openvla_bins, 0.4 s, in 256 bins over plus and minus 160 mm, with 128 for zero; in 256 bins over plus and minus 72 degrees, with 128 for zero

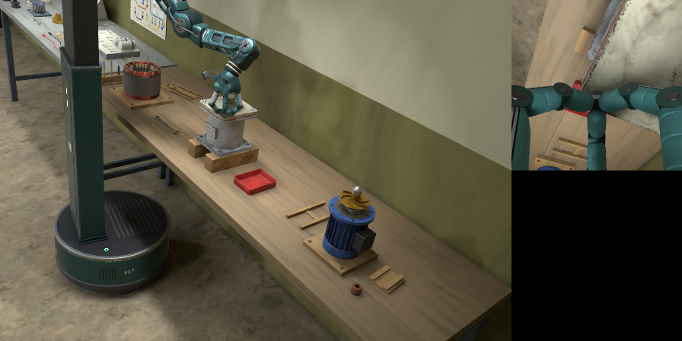R -111 -204 1802, -13 85 51, 82 -20 54, 8, tips 0 -13 136, 10 6 136, -10 6 136. Base. Camera 986, 13 -85 -51

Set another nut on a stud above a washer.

128 128 128 122 162 149 0 128 128 128 129 128 128 128 128 128 128 128 128
